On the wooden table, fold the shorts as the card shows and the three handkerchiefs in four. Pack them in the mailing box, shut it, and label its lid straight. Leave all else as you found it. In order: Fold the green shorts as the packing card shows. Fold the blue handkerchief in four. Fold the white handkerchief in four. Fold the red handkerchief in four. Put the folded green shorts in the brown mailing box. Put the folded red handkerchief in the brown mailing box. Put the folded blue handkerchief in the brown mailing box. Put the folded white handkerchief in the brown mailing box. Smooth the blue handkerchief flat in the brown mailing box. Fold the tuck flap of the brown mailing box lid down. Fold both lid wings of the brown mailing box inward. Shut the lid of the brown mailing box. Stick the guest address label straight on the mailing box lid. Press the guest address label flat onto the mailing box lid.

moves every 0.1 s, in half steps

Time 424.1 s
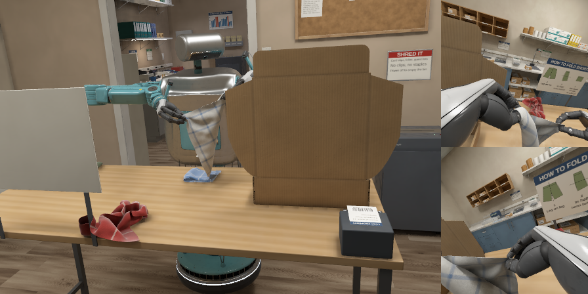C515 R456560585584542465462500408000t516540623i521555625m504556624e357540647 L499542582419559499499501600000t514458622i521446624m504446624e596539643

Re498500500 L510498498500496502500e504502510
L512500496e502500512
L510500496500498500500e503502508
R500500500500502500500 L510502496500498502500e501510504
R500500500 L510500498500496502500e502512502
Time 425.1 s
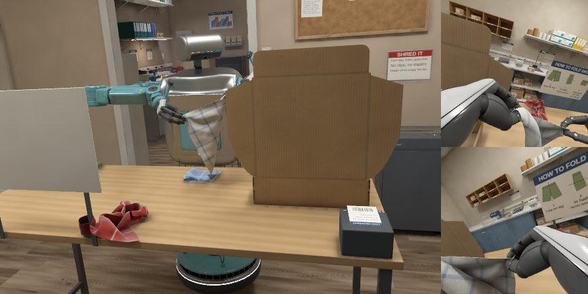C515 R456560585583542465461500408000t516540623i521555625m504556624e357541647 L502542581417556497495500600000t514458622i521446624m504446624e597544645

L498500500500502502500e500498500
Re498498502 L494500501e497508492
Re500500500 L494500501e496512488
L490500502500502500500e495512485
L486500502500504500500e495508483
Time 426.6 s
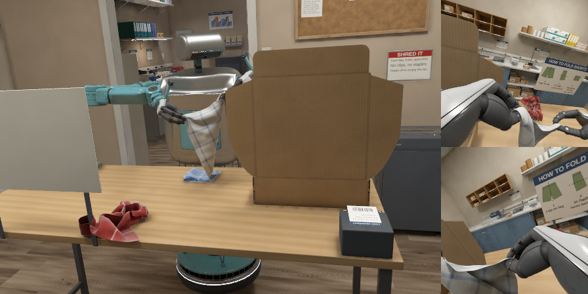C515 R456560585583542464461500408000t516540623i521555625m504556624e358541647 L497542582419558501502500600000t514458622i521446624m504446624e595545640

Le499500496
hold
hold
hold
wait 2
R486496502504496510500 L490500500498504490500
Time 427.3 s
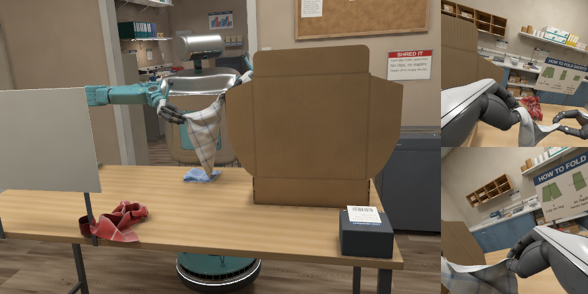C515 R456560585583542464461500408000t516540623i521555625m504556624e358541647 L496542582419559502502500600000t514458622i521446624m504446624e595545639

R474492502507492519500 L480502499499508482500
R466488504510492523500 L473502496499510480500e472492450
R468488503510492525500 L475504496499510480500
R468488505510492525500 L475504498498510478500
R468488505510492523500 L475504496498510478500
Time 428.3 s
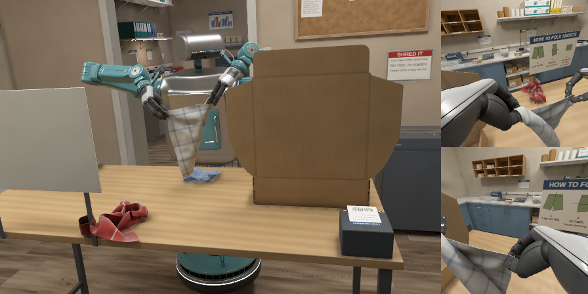C515 R440556588562577486475503403000t516540623i521555625m504556624e354518659 L485545581447584512519498598000t514458622i521446624m504446624e577541616

R470490503510492523500 L475504496499508480500
R470490503510492523500 L475504496498508478500
R470490505510490525500 L473504498500510478500
R470490505508490525500 L473504498501510480500
R470490505508492523500 L473506498499510480500
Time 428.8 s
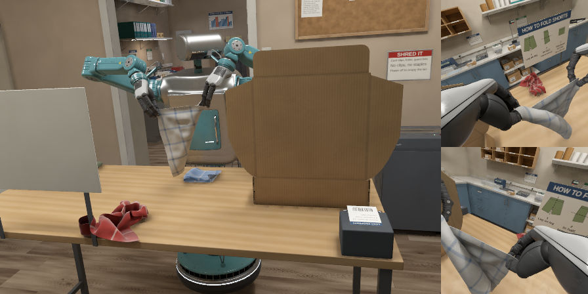C515 R432554589547588497481506402000t516540623i521555625m504556624e356513661 L479546580464592516526494596000t514458622i521446624m504446624e566536607

R470490503510492523500 L473506496499510480500
R470490503510492525500 L473504496498510478500
R470490503510492525500e514478502 L475504496498510478500
R470490505510492525500 L473504498499510480500
R470492505510492525500 L473506498499510480500
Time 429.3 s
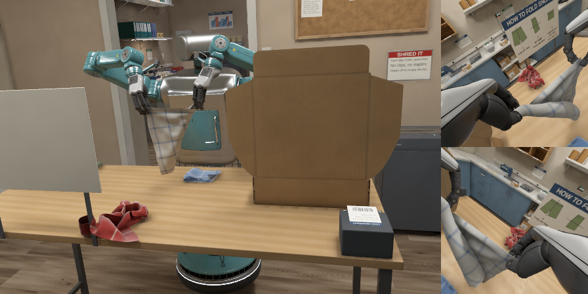C515 R422551591524597508487512401000t516540623i521555625m504556624e359509661 L472548579486597518534488593000t514458622i521446624m504446624e553531602

R470492505510490523500 L473506498498510478500
R470492503510490523500 L473506498498510478500
R472492503510492523500 L475506498497510480500
R482494503507496515500 L486504498498506488500
hold
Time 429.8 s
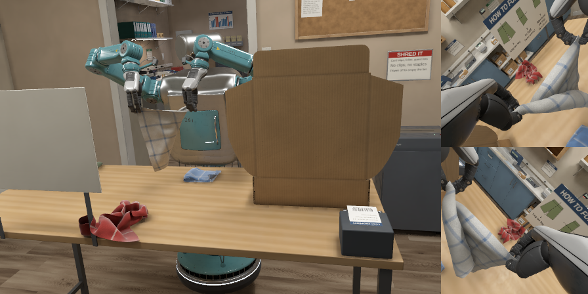C515 R414550592505598517492518402000t516540623i521555624m504556624e362506659 L467550579504599517539483590000t514458622i521446624m504446624e542527599

L500500500
hold
hold
hold
hold
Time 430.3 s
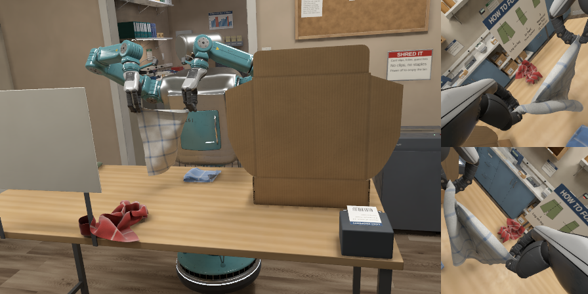C515 R414549592504598517492518402000t516540623i521555624m504556624e362506659 L467550579504599516539483590000t514458622i521446624m504446624e542527599

hold
hold
hold
hold
hold
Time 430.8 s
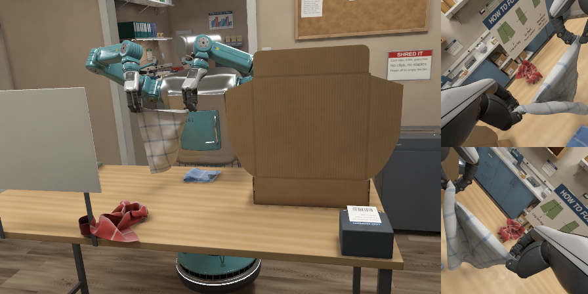C515 R414549592504598517492518402000t516540623i521555624m504556624e362506659 L467550579504599517539483591000t514458622i521446624m504446624e542527599

hold
hold
hold
hold
hold
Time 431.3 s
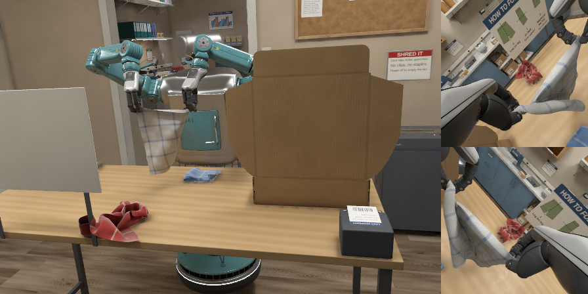C515 R414549592504598517492518402000t516540623i521555624m504556624e362506659 L467550579504599517539483591000t514458622i521446624m504446624e542527599

hold
hold
hold
hold
hold
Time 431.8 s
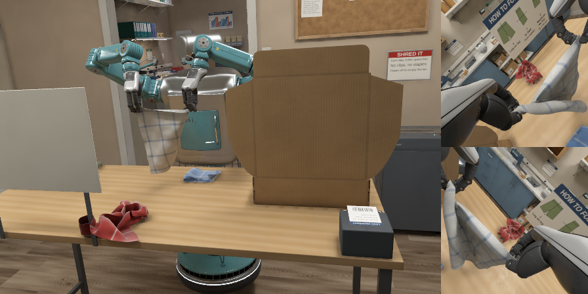C515 R414549592504598517492518402000t516540623i521555624m504556624e362506659 L467550579504599517539483591000t514458622i521446624m504446624e542527599

hold
hold
hold
hold
hold
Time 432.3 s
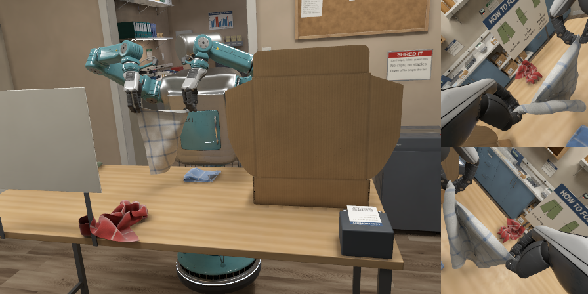C515 R414549592504598517492518402000t516540623i521555624m504556624e362506659 L467550579504599516539483591000t514458622i521446624m504446624e542527599

hold
hold
hold
hold
R508496499500488500500 L506508499503498508500
R518492499500474502500 L510516500505496517500
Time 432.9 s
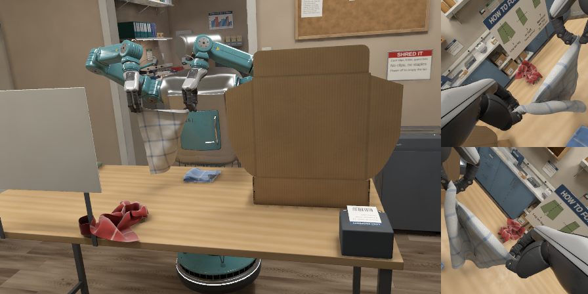C515 R414549592504598518492518402000t516540623i521555624m504556624e362506659 L467550579504599517539483591000t514458622i521446624m504446624e543528599

R524490498500468502500 L514520500506496521500e546524507
R524488498500470502500 L514518500506496521500
R522488500500470502500 L512518502506496521500
R522490500500470500500 L512520502506498521500
R522490498500470500500e511498490 L514520500506496521500
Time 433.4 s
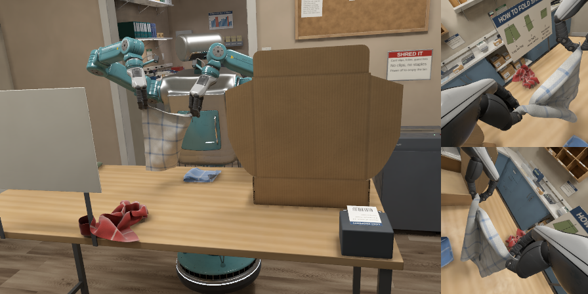C515 R421546592497598518522518404000t516540623i521555624m504556624e364508656 L470555579482596522539487591000t514458622i521446624m504446624e555536602

R522490498502470502500 L512520500506496521500
R522488500502470502500 L511522502506496521500
R522490500500468502500 L507522503506496521500
R522490498500468502500 L506522501506496521500
R522488498500470500500 L506524501506496521500
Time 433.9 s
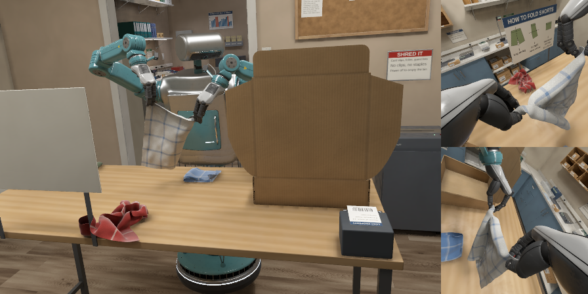C515 R426544592491598517546519413000t516540623i521555625m504556624e367508652 L471560580465590525538490592000t514458622i521446624m504446624e565544606

R522490500500470500500 L507524503506498521500
R522490500500470502500 L505522503506498521500
R522490500502470502500 L505522503506496521500
R522490500502470502500 L507524503506496521500
R522488498500470502500 L504522501506496521500
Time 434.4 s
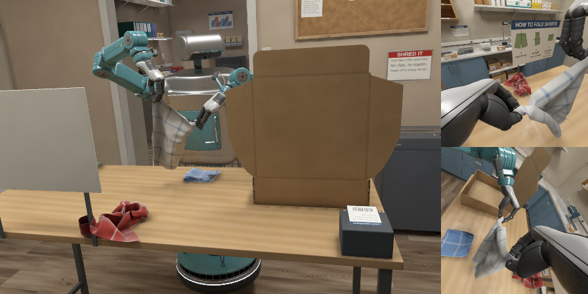C515 R432541592485598514570521431000t516540623i521555625m504556624e372510648 L472567581446579528537493593000t514458622i521446624m504446624e573552612

R522488500500470502500e524498486 L501520504504496522500
R522490500500470502500e526500484 L499520504504496522500
R522490500500470502500e526502484 L501520504506496521500
R522490498502470502500e530502483 L501520504506496521500
R522488500502470502500e530500485 L499522504506496521500
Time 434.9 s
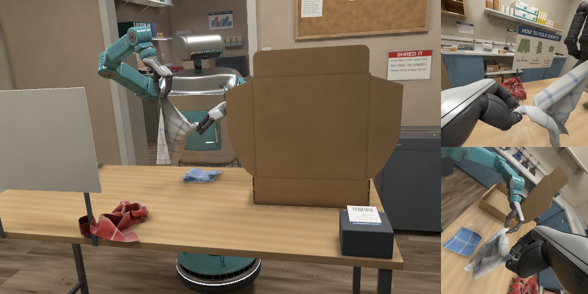C515 R438538592480597510586522454000t516540623i521555625m504556624e379510643 L472571582430566529535496594000t514458622i521446624m504446624e580557619

R522488500500470500500e530498485 L499522504506496521500
R522490500500470500500 L499520504506496521500
R520490501500470502500 L499518506506496521500
R522490498500470502500 L499514506506496521500
R522488500500468502500 L497512505506496521500
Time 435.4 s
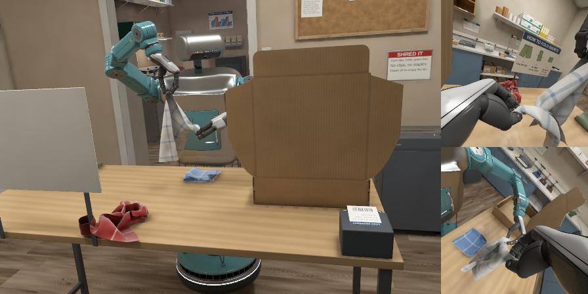C515 R443535591477597504595523479000t516540623i521555625m504556624e387510639 L471575583418549529532498595000t514458622i521446624m504446624e584561624

R522490500500468502500 L497512505505496519500
R520490501500470502500 L497514505505496519500
R520490501502470502500 L497514507504496522500
R520488501502470502500 L497512507506496521500
R520490501500472502500e546488498 L499512504505498519500
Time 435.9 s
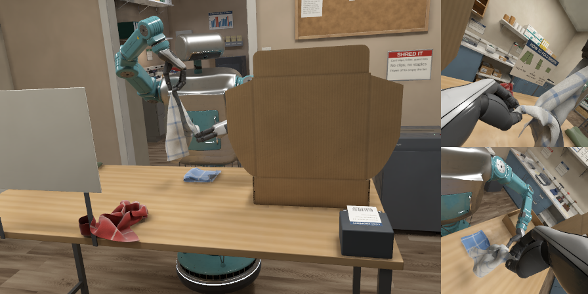C515 R448532591475597499597525505000t516540623i521555625m504556624e399510636 L469578585410533528529500596000t514458622i521446624m504446624e585565627

R512494500500482502500e531488503 L498508502502498512500
R504498499
L498500500500500502500
R500500500 L500500500
hold
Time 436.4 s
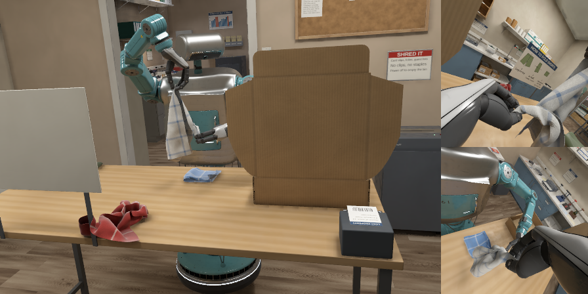C515 R451531591475597497596525515000t516540623i521555625m504556624e403509637 L469579585407525527528500596000t514458622i521446624m504446624e585567628

hold
hold
hold
hold
hold
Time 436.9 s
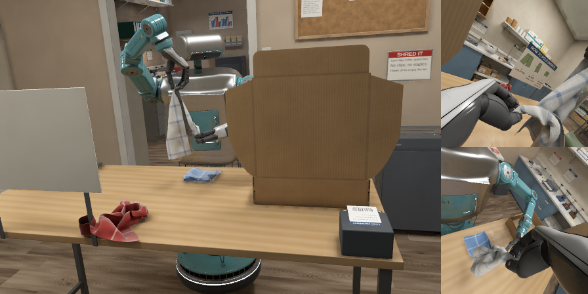C515 R451531591475597497596525515000t516540623i521555625m504556624e403509637 L469579585407525527528500596000t514458622i521446624m504446624e585567628

hold
hold
hold
hold
hold
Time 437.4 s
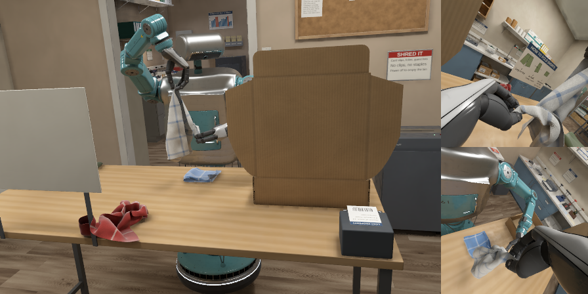C515 R451531591475597497596525515000t516540623i521555625m504556624e403509637 L469579585407525527528500596000t514458622i521446624m504446624e585567628

hold
hold
hold
hold
hold
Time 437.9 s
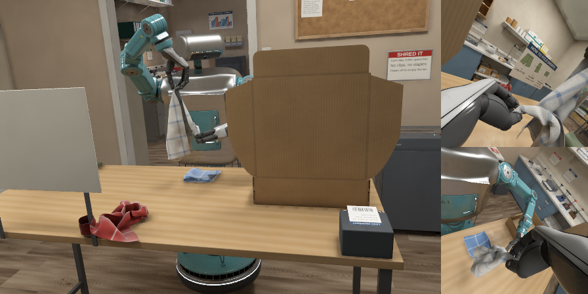C515 R451531591475597497596525515000t516540623i521555625m504556624e403509637 L469579585407525527528500596000t514458622i521446624m504446624e585567628

hold
hold
hold
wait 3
Lt502497499i500503499
Lt501503501i500498500m500496500
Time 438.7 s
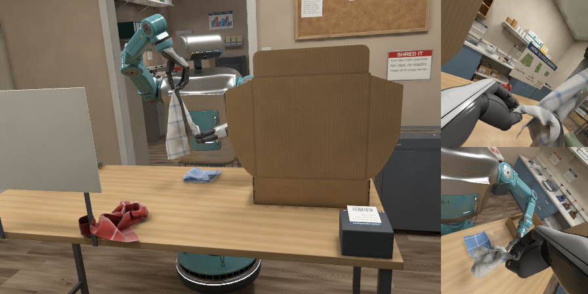C515 R451531591475597497596525515000t516540623i521555625m504556624e403509637 L469579585407525527528500596000t514458622i521446624m504446624e585567628

Lt501511502i500492501m500491501
Lt501513502i500490501m500490501
hold
hold
Li500499500
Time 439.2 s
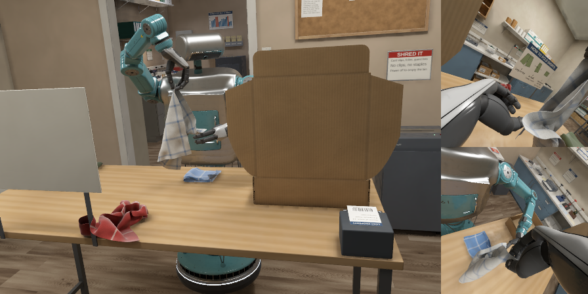C515 R451531591475597497596525515000t516540623i521555625m504556624e403509637 L469579585407525527528500596019t515470624i521436625m504436625e585567628

hold
Lt500505500i500495500m500495500
L504500497t500508500i500493500m500493500
L512500496t500505500i500495500m500495500
L525502494t500507500i500494500m500494500
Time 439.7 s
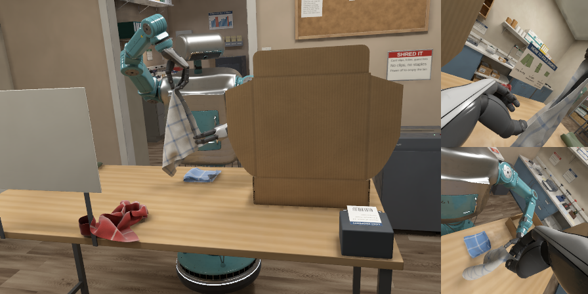C515 R451531591475597497596525515000t516540623i521555625m504556624e403509637 L470579585407525527528500596032t515477624i521430625m504430625e586565628

L537504488t500504500
L542504485500498498500
L542502487
L544496483
L547490478
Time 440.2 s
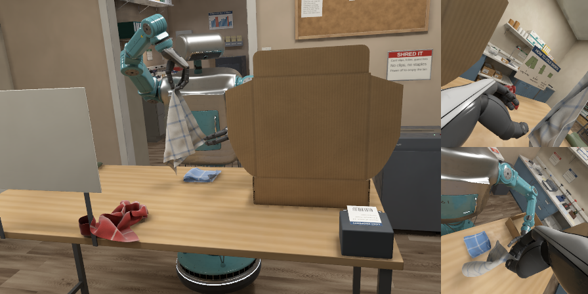C515 R451531591475597497596525515000t516540623i521555625m504556624e403509637 L481579581407526527527500596039t515480624i521426625m504426625e590563634

L532492485
L511496494
hold
L500500500
hold
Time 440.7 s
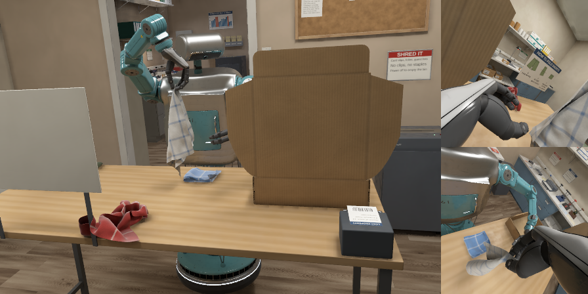C515 R451531591475597497596525515000t516540623i521555625m504556624e403509637 L485578579407526527528500596039t515480624i521426625m504426625e591563636

hold
hold
hold
hold
hold
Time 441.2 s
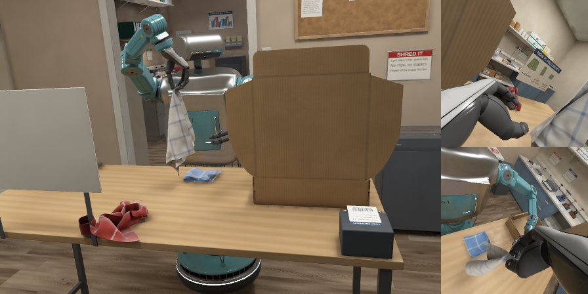C515 R451531591475597497596525515000t516540623i521555625m504556624e403509637 L485578579407526527528500596039t515480624i521426625m504426625e591563636

hold
hold
hold
hold
hold
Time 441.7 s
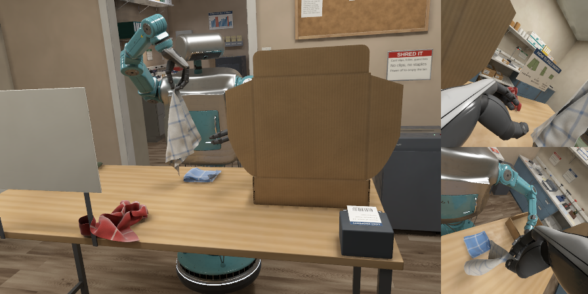C515 R451531591475597497596525515000t516540623i521555625m504556624e403509637 L485578579407526527528500596039t515480624i521426625m504426625e591563636

hold
hold
hold
hold
hold
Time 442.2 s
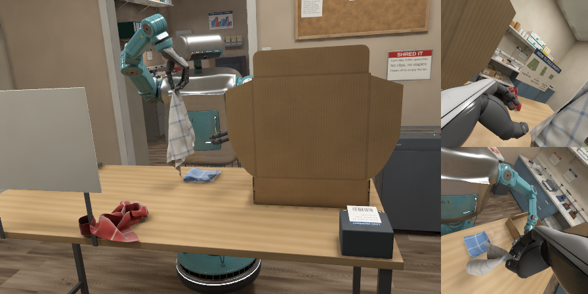C515 R451531591475597497596525515000t516540623i521555625m504556624e403509637 L485578579407526527528500596039t515480624i521426625m504426625e591563636

hold
hold
hold
hold
hold
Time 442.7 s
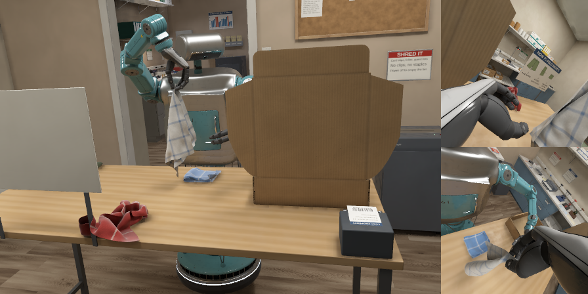C515 R451531591475597497596525515000t516540623i521555625m504556624e403509637 L485578579407526527528500596039t515480624i521426625m504426625e591563636

hold
hold
hold
hold
hold
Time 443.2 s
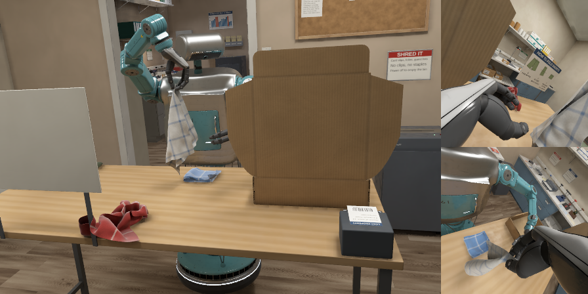C515 R451531591475597497596525515000t516540623i521555625m504556624e403509637 L485578579407526527528500596039t515480624i521426625m504426625e591563636

hold
hold
hold
hold
hold
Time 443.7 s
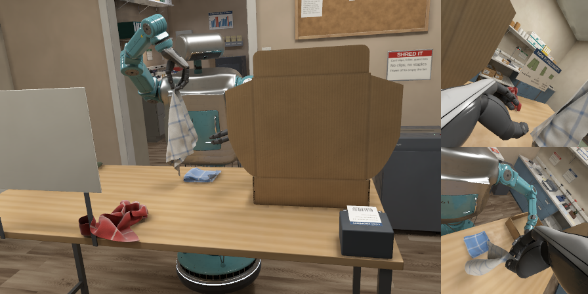C515 R451531591475597497596525515000t516540623i521555625m504556624e403509637 L485578579407526527528500596039t515480624i521426625m504426625e591563636

hold
hold
R498498500500510500500
R496498501500520500500
R494498501498524500500
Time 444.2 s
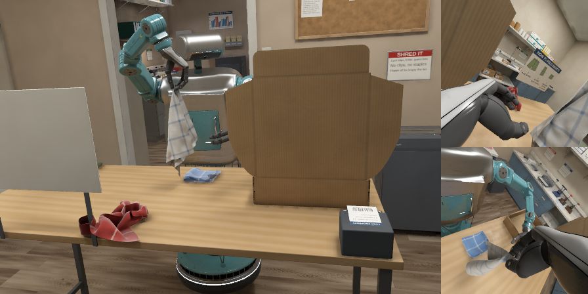C515 R450531591474597499596526506000t516540623i521555625m504556624e401509637 L485578579407526527528500596039t515480624i521426625m504426625e591563636

R496498499500524500500
R496498499500522500500
R496500499500522500500
R494498501500524500500
R494498501500524498500
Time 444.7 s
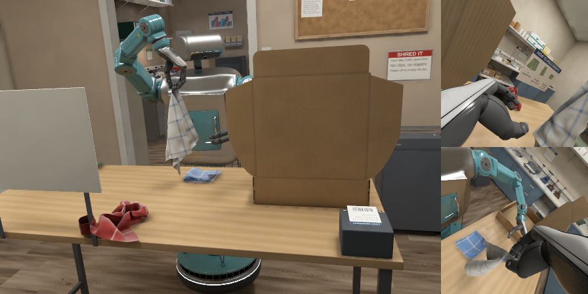C515 R449530592475597504595526485000t516540623i521555625m504556624e397508638 L485578579407526527528500596039t515480624i521426625m504426625e591563636

R496498501500524498500
R496498499500524500500
R496498501500522500500e488486512
R494498501500522500500
R494498501500524500500
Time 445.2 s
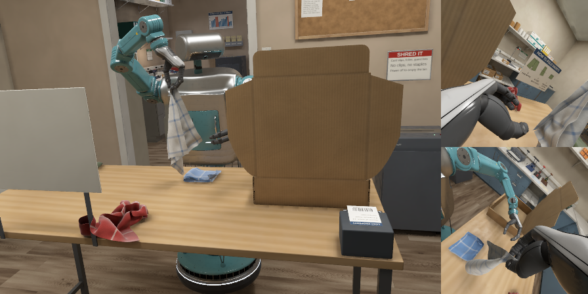C515 R448530592476597509590525465000t516540623i521555624m504556624e393505641 L485578579407526527528500596039t515480624i521426625m504426625e591563636

R496498499500524500500
R496498499500524500500
R494498501500524500500
R494498501500522500500
R494498501500522500500
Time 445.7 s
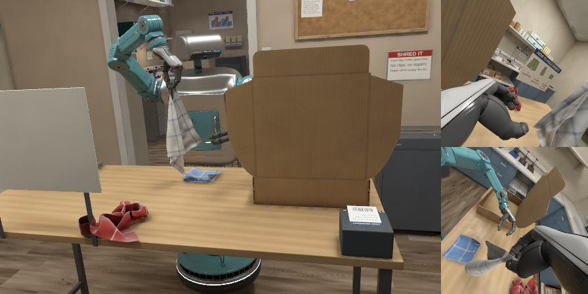C515 R447530592479597514581526448000t515540623i521555624m504556624e390503643 L485578579407526527528500596039t515480624i521426625m504426625e591563636

R496498499500524500500
R496498499500524500500
R494498501500524500500
R494498501500522500500
R494498501500522500500
